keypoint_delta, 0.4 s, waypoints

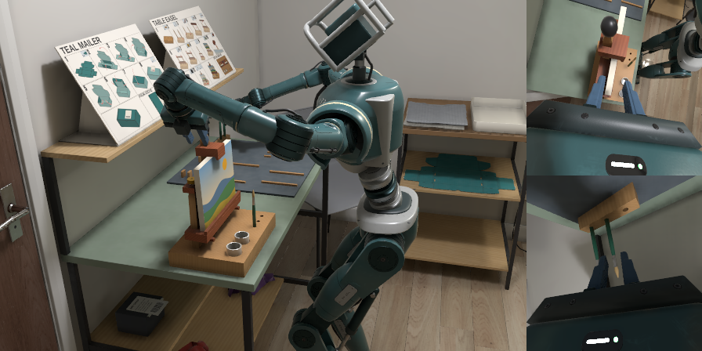R -172 700 2241, -64 57 52, -63 -1 -77, 24. L -180 469 1345, 17 82 55, 95 1 -31, 32. Base. Camera 835, -1 39 92, 100 3 0

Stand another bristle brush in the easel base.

R471527526503500502502501502 L500500500500500500500500500 B500500500
